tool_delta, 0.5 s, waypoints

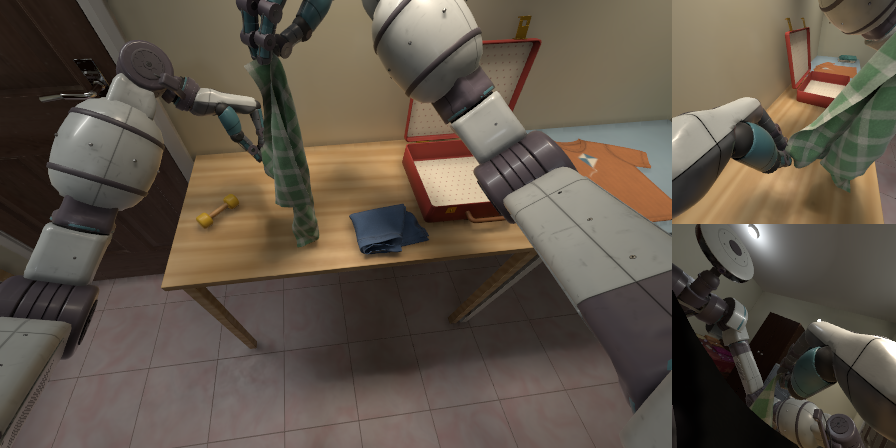R -93 170 415, -47 67 -57, -43 -74 -51, 0, tips 20 57 150, 28 69 154, 6 63 152. L -177 427 519, 36 87 -34, -68 0 -73, 0, tips 20 -50 154, 30 -64 155, 6 -56 152. Base. Head -6 54. Camera 599, 0 81 59, 100 0 0

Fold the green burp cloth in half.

R509493496501491509500t506524488i501479491m500495497 L503514479506497502500t505463482i498527487m501507497 B500500500
